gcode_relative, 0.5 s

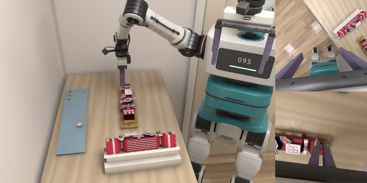R 67 -582 74, 1 -1 -100, -86 -50 0, 10. L 372 -13 459, 0 0 -100, 0 -100 0, 128. Base. Camera 1179 25 856, -76 -35 -55, -42 91 0

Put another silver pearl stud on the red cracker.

T1 G91 G1 X-0.1 Y0.3 Z3.7 A0.0 B0.0 C0.0 S25.2
